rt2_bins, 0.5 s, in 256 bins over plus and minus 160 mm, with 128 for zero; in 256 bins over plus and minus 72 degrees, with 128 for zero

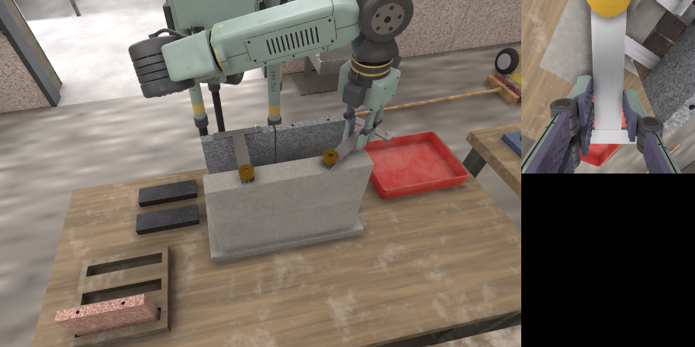R 542 331 286, -7 7 -100, -68 -74 0, 25. Base. Camera 1032 191 711, -66 -8 -75, -8 100 -4

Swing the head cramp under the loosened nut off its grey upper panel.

0 147 141 128 127 128 92 252 128 128 128
